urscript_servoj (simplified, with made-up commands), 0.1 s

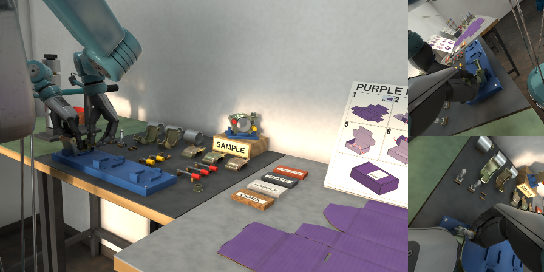R joints 54 -5 -78 65 37 -94 86, 399 43 53, -47 2 -88, 82 -35 -45, 2, tips 13 41 124, 22 61 126, 4 54 125. L joints 45 48 -80 102 70 -37 -29, 363 130 36, 1 -1 -100, -25 97 -1, 0, tips 33 -78 95, 29 -110 121, 5 -40 64. Torso joints 400. Base. Camera -207 -751 335, 80 55 -25, 58 -82 6
right: servoj([0.9352, -0.0917, -1.3591, 1.1365, 0.6418, -1.6358, 1.4925])
right: rq_move(249)
right: set_thumb([0.013, 0.041, 0.124])
right: set_index([0.022, 0.061, 0.126])
right: set_middle([0.004, 0.054, 0.125])
left: servoj([0.7824, 0.8318, -1.3943, 1.7812, 1.2241, -0.6373, -0.5122])
left: rq_move(255)
left: set_thumb([0.033, -0.078, 0.095])
left: set_index([0.029, -0.110, 0.121])
left: set_middle([0.005, -0.040, 0.064])
set_torso([0.400])
set_base([0.000, 0.000, 0.0000])

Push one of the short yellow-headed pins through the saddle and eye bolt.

right: servoj([0.9358, -0.0931, -1.3597, 1.1326, 0.6424, -1.6320, 1.4914])
right: rq_move(255)
right: set_thumb([0.014, 0.044, 0.123])
right: set_index([0.022, 0.059, 0.125])
right: set_middle([0.004, 0.054, 0.124])
left: servoj([0.7834, 0.8270, -1.3987, 1.7775, 1.2044, -0.6509, -0.4965])
left: set_thumb([0.033, -0.079, 0.094])
left: set_index([0.029, -0.107, 0.123])
set_base([0.000, 0.000, -0.0005])
